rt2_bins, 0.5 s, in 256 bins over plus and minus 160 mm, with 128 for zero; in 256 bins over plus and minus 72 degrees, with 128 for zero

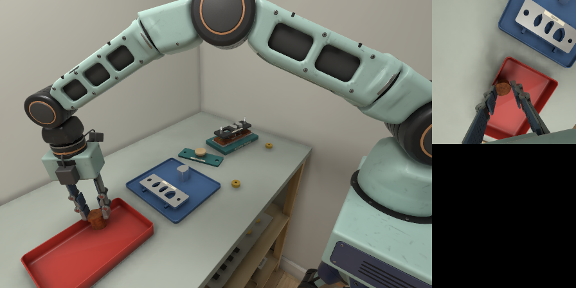R 589 316 63, -1 -2 -100, -75 -66 2, 38. Base. Camera 98 471 514, 51 -68 -52, -80 -61 1

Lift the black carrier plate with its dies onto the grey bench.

0 128 128 127 128 128 128 159 128 128 128
